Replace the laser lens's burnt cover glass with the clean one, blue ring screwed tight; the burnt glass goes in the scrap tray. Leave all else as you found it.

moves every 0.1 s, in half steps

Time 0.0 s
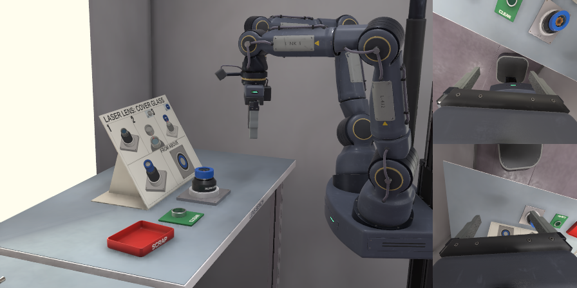C514 R531575684500600500499500400110e605520711 L524582598500600500501500600110e594519564

R502498499 L502498499
B505501494
B517504481
B529507467
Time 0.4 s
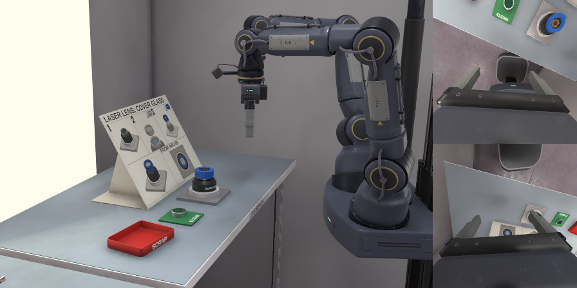C514 R530574687500600500495500400110e603520711 L520581601500600500505500600110e590519564

B533508462
B524506471
hold
hold
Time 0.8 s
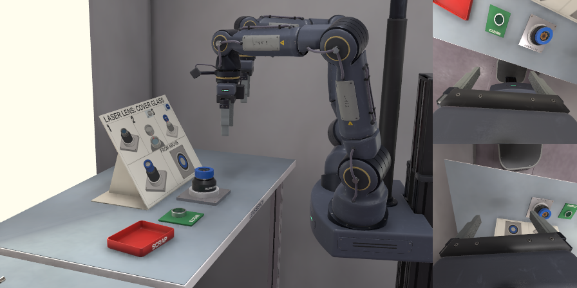C514 R524575691500600500488500401110e600520711 L508582607500600500511500599110e575519565

hold
hold
hold
hold
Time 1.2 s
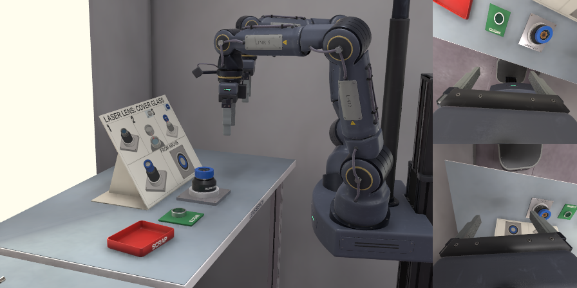C514 R524575691500600500489500401110e600520711 L509582607500600500511500599110e575519565

hold
R496506489500514500472 L500498483500500500460
R485516476500530500500 L495500462500500500460
R468532452500554500500 L489500428500500500460
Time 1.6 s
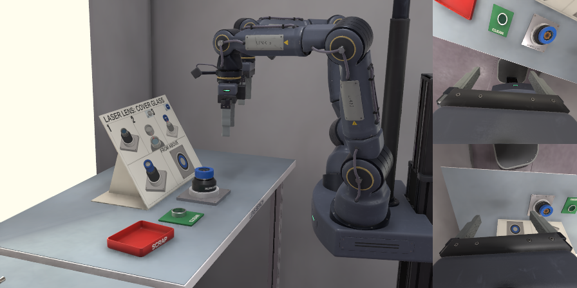C514 R522577688500600500474500403110e598520710 L508582601500600500511500599103e576519564

R457542435501574502500 L488498409
R448552421501584502500 L490498419500500500468
R444556416499586503500 L494498443
R442556417498586501500 L497500474
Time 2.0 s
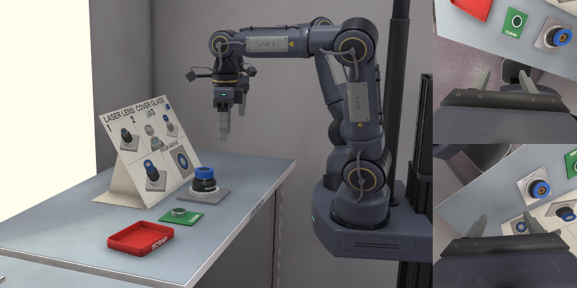C514 R510588672500600500424500435082e584521705 L505582587500600500512500599064e579519560

R442556417498586501500
R446556420499584503500
R446560422501586502500
R450564427501588502500
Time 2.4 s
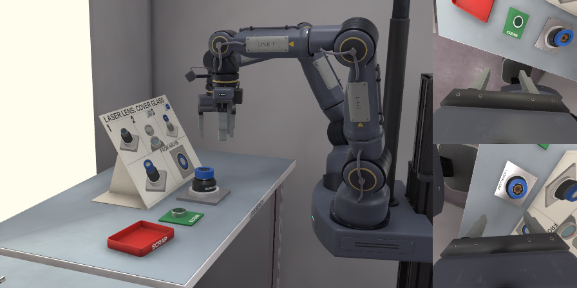C514 R499601655501600501400501491082e568526694 L505582586500600500512500599064e579519560

R455568435498588501500
R468570452499586503500
R477572466499586503500
R486570479499586503500
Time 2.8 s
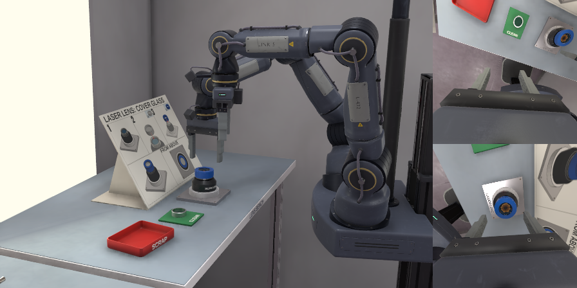C514 R492616645500600500414500551082e558531681 L505582586500600500511500599064e579519560

R495560491498582501500
R499546498498564501500
R503532501501544502500e497504474
R503516501501522502500e502500476
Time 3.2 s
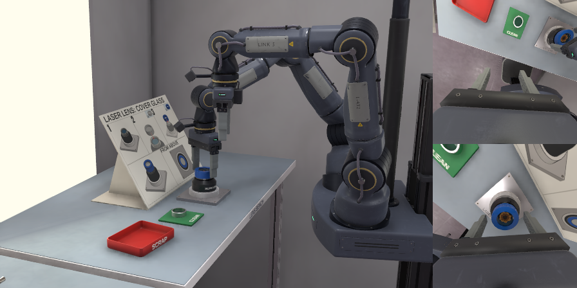C514 R491625645500600500440500580082e556533675 L505582586500600500511500599064e579519560

R502506499e502500482
R503502501e502502487
R501500502500500500500e502500489
Re502500493
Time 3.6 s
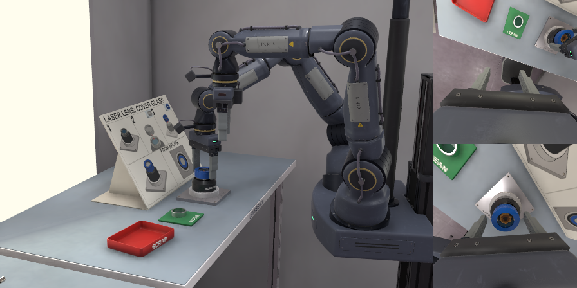C514 R491626644500600500443500582082e557533672 L505582586500600500511500599064e579519560

hold
hold
R503498501
hold
R505496502 L505496502
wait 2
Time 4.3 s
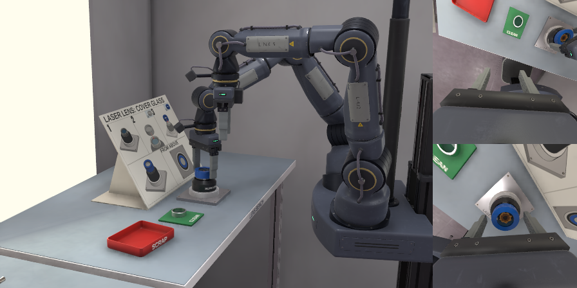C514 R492625645500600500443500582082e557532672 L506581586500600500511500599064e579519560

hold
R501500502500500500460
R501500502500500500460e501502491
R501500502500500500460
R503498501500498500500
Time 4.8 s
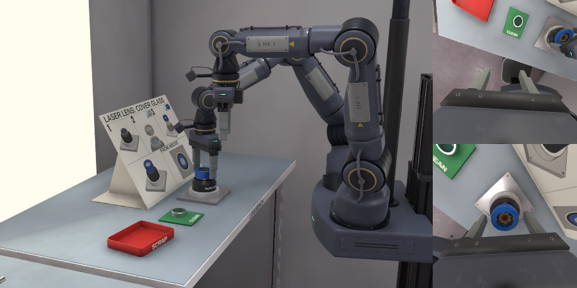C514 R491626645500600500443500582082e557533671 L506581586500600500511500599064e579519560

R503498501500490500460e501500496
R503498501500478500460e501500497
R503498501500456500490
R503498501500434500490
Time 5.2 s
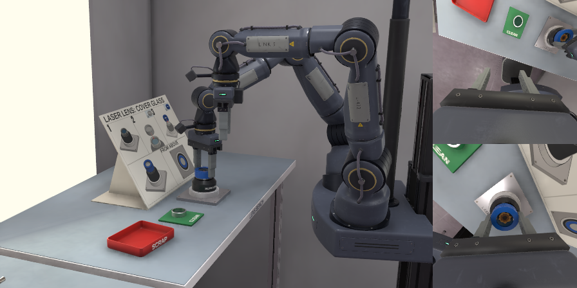C514 R491625645500600500431500572056e557533671 L506581586500600500511500599064e579519560

R503498501500408500490
R503498501500386500500
R503498501500378500500
R504498501500378500500
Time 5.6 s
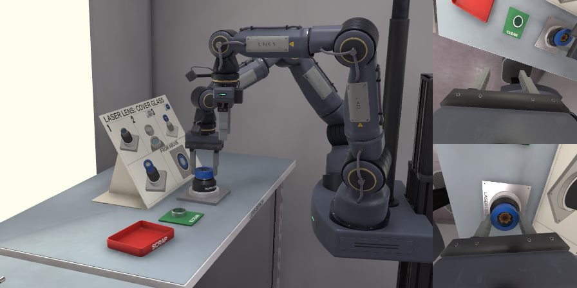C514 R491625645500600500400500506056e555534677 L506581586500600500511500599064e579519560

R504498501500376500500
R504498501500378500500
R506498500500376500500
R506498500500374500500e483516536
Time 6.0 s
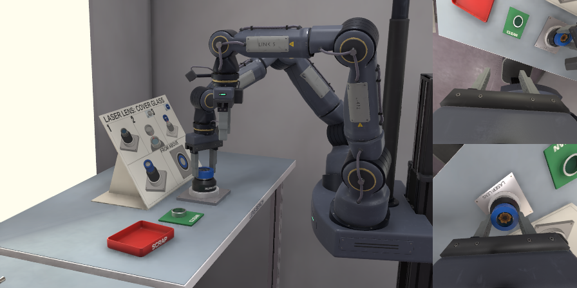C514 R491625645500600500432500427056e553535683 L506581586500600500511500599064e579519560

R506498500500374500500
R507498502500376500500
R507498502500376500500
R507498502500376500500
